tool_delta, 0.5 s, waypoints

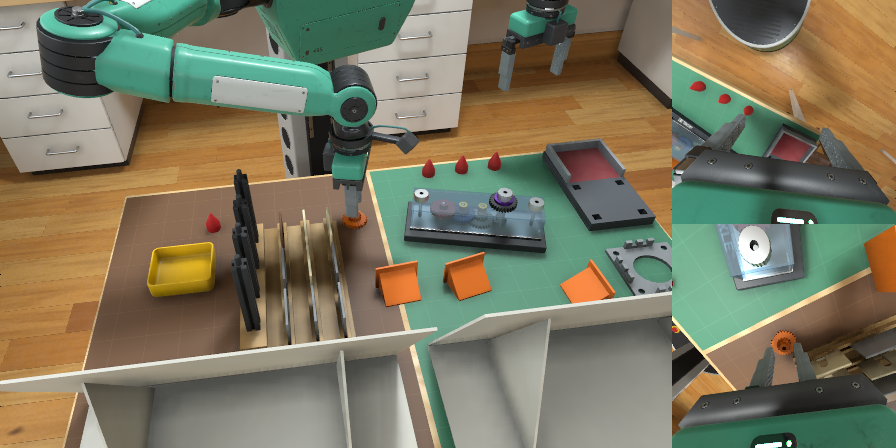R 2 630 727, 0 100 0, -17 0 -99, 28. L 338 520 944, 0 100 0, 90 0 43, 110. Camera 673, -3 68 73, 100 5 0

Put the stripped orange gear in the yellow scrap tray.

R500500502500500500500 L500500500
